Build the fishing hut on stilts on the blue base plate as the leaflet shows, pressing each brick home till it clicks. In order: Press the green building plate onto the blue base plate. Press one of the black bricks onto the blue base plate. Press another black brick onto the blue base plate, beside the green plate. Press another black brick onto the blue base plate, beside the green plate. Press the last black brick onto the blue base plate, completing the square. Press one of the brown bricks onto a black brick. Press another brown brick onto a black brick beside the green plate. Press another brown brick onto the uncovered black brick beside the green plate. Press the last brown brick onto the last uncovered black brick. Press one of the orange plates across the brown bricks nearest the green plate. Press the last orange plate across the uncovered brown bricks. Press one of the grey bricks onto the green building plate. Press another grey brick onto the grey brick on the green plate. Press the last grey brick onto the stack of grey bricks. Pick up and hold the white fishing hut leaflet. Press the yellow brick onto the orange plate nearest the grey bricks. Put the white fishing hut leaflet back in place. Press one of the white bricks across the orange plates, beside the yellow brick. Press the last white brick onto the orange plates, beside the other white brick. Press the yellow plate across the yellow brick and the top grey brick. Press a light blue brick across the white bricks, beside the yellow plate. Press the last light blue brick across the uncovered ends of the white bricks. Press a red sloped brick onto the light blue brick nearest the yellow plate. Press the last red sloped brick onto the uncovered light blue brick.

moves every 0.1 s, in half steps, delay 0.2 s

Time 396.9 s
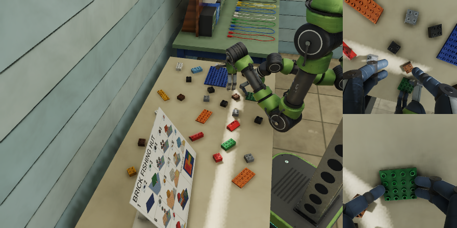C543 R601745549500600500594500466050t500466631i512533632m488533632e701705531 L566717539500600499503501600045t500532645i512470647m488470647e612705464

Rt500499500m500500499
Rt500501500i500499500m500499500
Rt500503499i500499500m500498500
R502502500 L500500500500502500500
R502498500 L502500498500510504500
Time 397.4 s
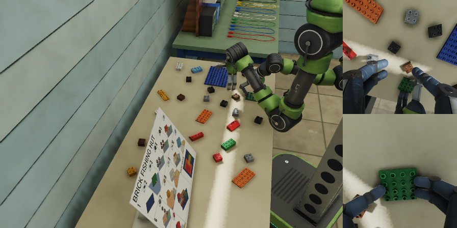C543 R601745549500600500594500466047t500467630i512532631m488532631e701705531 L566717539500600499503501600045t500532645i512470647m488470647e611705464

R502490500i500498500 L502500496498524508500
R502476500 L504504494498546516500
R498462504500504502500 L504506494498564524500
R484454530500516502500t500504498i500497499m500497499 L504512492498578530500
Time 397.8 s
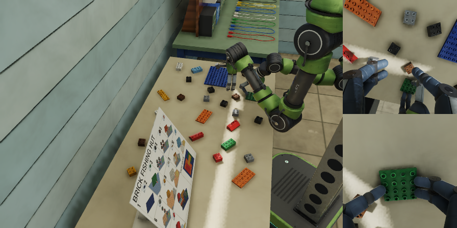C543 R601744549500600500594500466047t500467630i512532631m488532631e701705531 L566717538496600499516502599045t500532645i512470647m488470647e612705463

R467452560500532500500t500505498 L502512492500586534500
R449464593498550498500i500496499m500496499 L502514494501588538500
R438478613498566498500t500506497i500495498m500495498 L500514496503588542500
R434492621498580500500t500507497 L500516496501586544500
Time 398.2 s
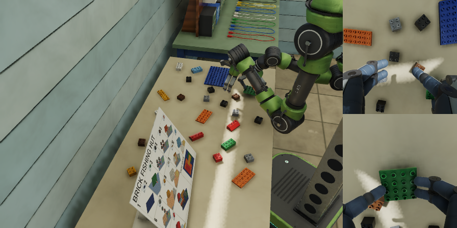C543 R595736558500600500587500451047t500468630i512532631m488532631e692705533 L566719537476597506561510579045t500532645i512470647m488470647e614705460

R434496623500588500500 L500514494501584546500
R434496621502592500500 L500514494501584548500
R434496621502594500500 L500512494499584550500
R434494621502594500500 L500512496495582552500
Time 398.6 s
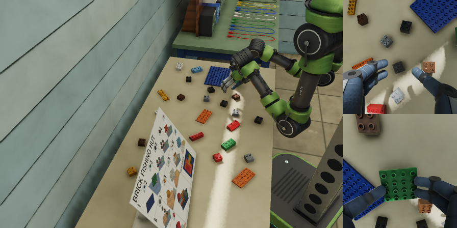C543 R583735580500600498552498414047t500468629i512532631m488532631e672701540 L565722537457587524587532539045t500532645i512470647m488470647e619705454

R434494623500590500500 L498512496493582552500
R436494617500582500500 L498512496489582550500
R442498607502570500500 L498510494485582550500
R455512585502552500500 L498508494481580548500
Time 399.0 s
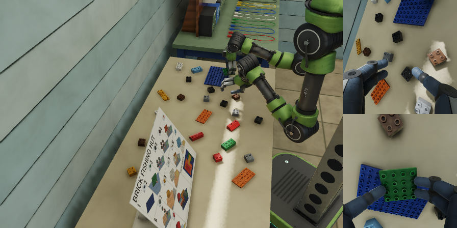C543 R571735601499600497499497400047t500468629i512532631m488532631e650690552 L564724537450573545580559492045t500532645i512470647m488469647e624704447

R469526562502536500500 L498508494477580548500
R484532534500520500500 L498508494473582546500
R494528514500510500500 L498510494469582542500
R500518502 L498508494467582540500
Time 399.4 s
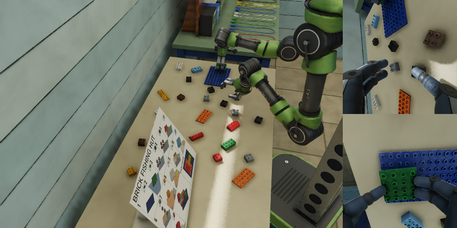C543 R564739614499600498472497404047t500468629i512532631m488532631e638678561 L563726536456566560545575451045t500532645i512470647m488469647e626704443

L496508496463582537500
L496506496460582535500
L496506498458582531500
L498506498456582527500
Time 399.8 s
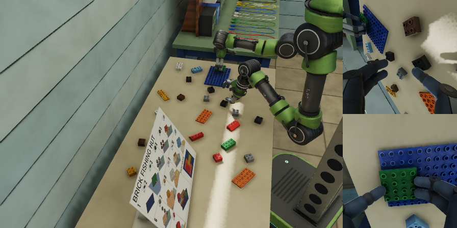C543 R564741614499600498471497404047t500468629i512532631m488532631e637677561 L563727535472572564495565424045t500532645i512470647m488469647e624704445

L498506496454582525500
L498506496454582521500
L498506496456584519500
L498506498458586517500
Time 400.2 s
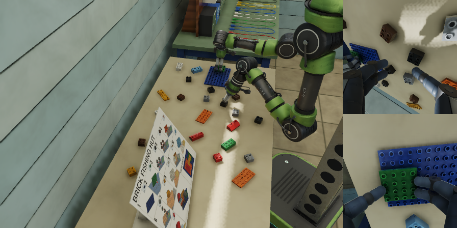C543 R564741614499600498471497404047t500468629i512532631m488532631e637677561 L562729535491585552447540425045t500532645i512469647m488469647e621705451

L498508498458586517500
L496508498462588515500
L496508500464590515500
L496508500470590514500
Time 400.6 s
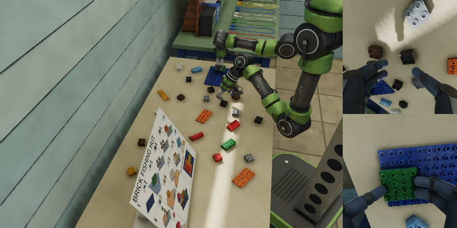C543 R564741614499600498471497404047t500468629i512532631m488532631e637677561 L562731534504596529411517457045t500532645i512469647m488469647e617705456

L498510500474590514500
L498510498478588512500
L498512498482584512500
L498510500488574512500
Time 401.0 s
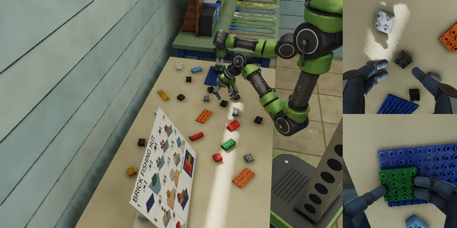C543 R564741614499600498471497404047t500468629i512532631m488532631e637677561 L561733534507599508401506509045t500532645i512469647m488469647e616705457

L500510500492560512500
L500506498496544510500
L500504498498530506500
Rt500506499i500494498m500494498 L500502498500516504500
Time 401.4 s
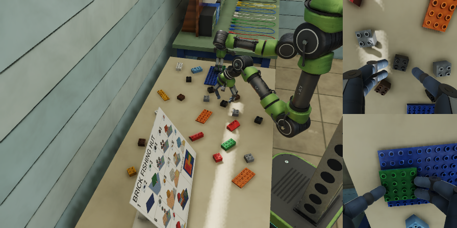C543 R564741614499600498471497404047t500468629i512532631m488532631e637677561 L560735533501600500412501547045t500532645i512469647m488469647e618705455

hold
hold
L502498500
hold
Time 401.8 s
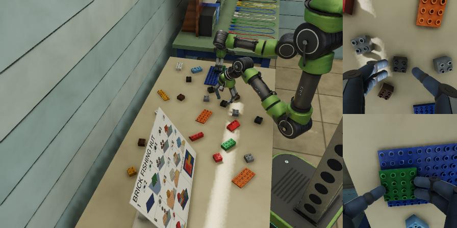C543 R564741614499600498471497404047t500467630i512531631m488531631e637677561 L560735533500600500415500553045t500532645i512469647m488469647e619705454

hold
hold
hold
L504498500
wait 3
R502502500500500498500
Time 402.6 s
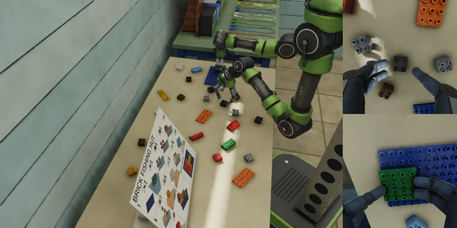C543 R564741614499600498471497404047t500467630i512531631m488531630e637677561 L560735533500600500415500553045t500532645i512469647m488469647e619705454

R502508500
R502508500
R502506502
hold
R500502500
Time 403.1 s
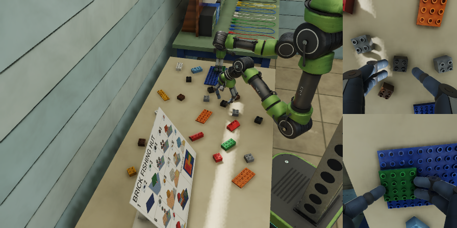C543 R564742614500600498471498404047t500467630i512531631m488531630e637676561 L560735533500600500415500553045t500532645i512469647m488470647e619705454

R500502498
R500504496
R502504494
R506504494
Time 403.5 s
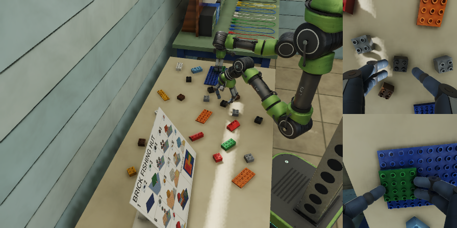C543 R564742614500600498471498404047t500467630i512531630m488531630e636676561 L561735533500600500415500553045t500532645i512469647m488469647e618705454

R506504498
R508502500
R506504502
R502506500
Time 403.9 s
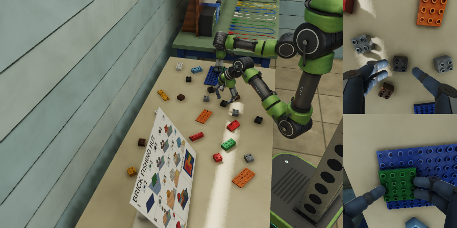C543 R564743614500600498471498404047t500467630i512531630m488531630e637676561 L560735533500600500415500553045t500532645i512469647m488469647e618705454

R502516500
R502524500
R502532500500500500500
R502538500t500508497i500495499m500495499
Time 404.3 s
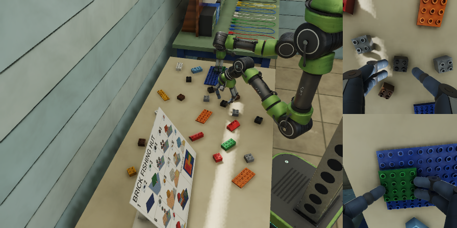C543 R564743614500600498471498404047t500467629i512531630m488531630e636676561 L561735533500600500415500553045t500532645i512469647m488470647e618705454

R502542500
R504544500t500506499i500495501
hold
hold
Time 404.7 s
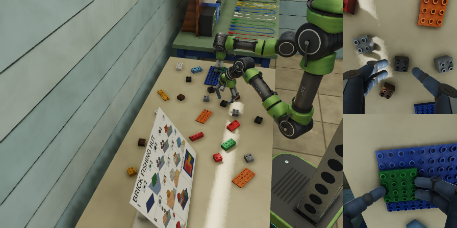C543 R564744614499600499471499404047t500467627i512532628m488532628e636675562 L561735533500600500415500553045t500532645i512469647m488470647e618705454

hold
L498516504
L498528504
L498532504
L498526504
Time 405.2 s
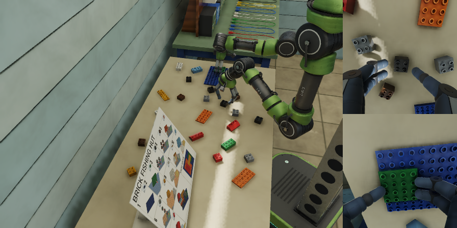C543 R564744614499600499471499404047t500467627i512532628m488532628e636675562 L561737533500600500415500553045t500532645i512469647m488470647e619705454

L498516504
hold
hold
hold
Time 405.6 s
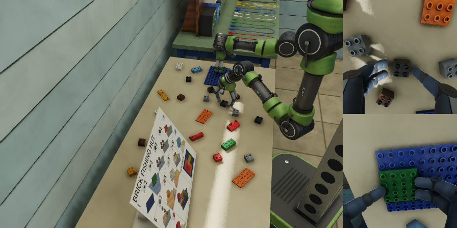C543 R564744614499600499471499404047t500467627i512532628m488532628e636675562 L561740533500600500415500553045t500532645i512469647m488470647e619705453

hold
L498502504
L496504506
L494504506
L494504506
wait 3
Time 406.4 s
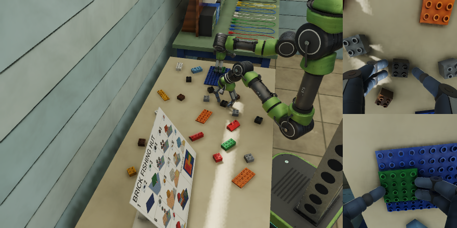C543 R564744614499600499471499404047t500467627i512532628m488532628e636675562 L560740534500600500415500553045t500532645i512469647m488469647e619705453

R504518498t500503500i500497501m500497501 Lt500493500i500508500m500508500
R504502498t500501500i500499500m500499500 Lt500488500i500512500m500512500
R504498498t500499502i500501502m500501502 Lt500497500i500501500m500501500
R504496498 Lt500493498i500506498m500506498
R504496498 L504498498500502500500t500486495i500511496m500511496
